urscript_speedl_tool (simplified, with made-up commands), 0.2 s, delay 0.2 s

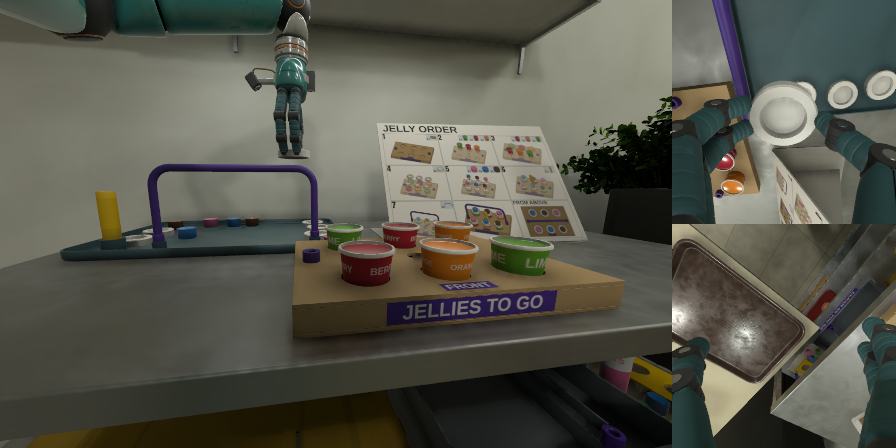R 371 -119 1, 0 100 0, -73 0 68, 126, tips 0 -75 146, 12 74 147, -12 74 147. L -81 -69 481, 0 100 1, 2 -1 100, 51, tips 0 35 145, 12 -34 146, -12 -33 147. Base. Head 43 9. Camera 122, 0 16 99, 100 0 0

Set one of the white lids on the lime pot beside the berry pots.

right: speedl(in_tool([0.000, 0.000, 0.000, 0.00, 0.00, 0.00]), a=5)
right: rq_move(0)
right: set_thumb([0.000, 0.000, 0.000])
right: set_index([0.000, 0.000, 0.000])
right: set_middle([0.000, 0.000, 0.000])
left: speedl(in_tool([-0.119, -0.197, -0.004, 0.00, 0.00, 0.00]), a=5)
left: rq_move(181)
left: set_thumb([0.000, 0.000, 0.000])
left: set_index([0.000, 0.000, 0.000])
left: set_middle([0.000, 0.000, 0.000])
set_base([0.000, 0.000, 0.00])
set_head([0.00, 0.00])
